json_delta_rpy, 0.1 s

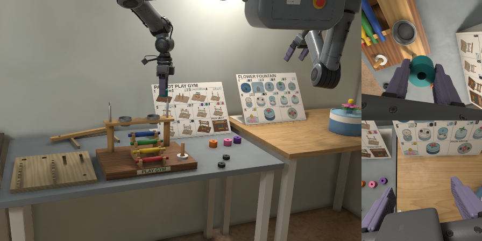R 408 -257 435, 47 17 -87, 34 -94 0, 94. L 314 418 289, 1 1 -100, 94 -33 1, 38. Base. Camera -1279 653 615, 94 -19 -28, -19 -98 3

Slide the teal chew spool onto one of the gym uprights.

{"left": {"position": {"x": -6.9, "y": -5.2, "z": -2.0}, "grip": 0.02}}
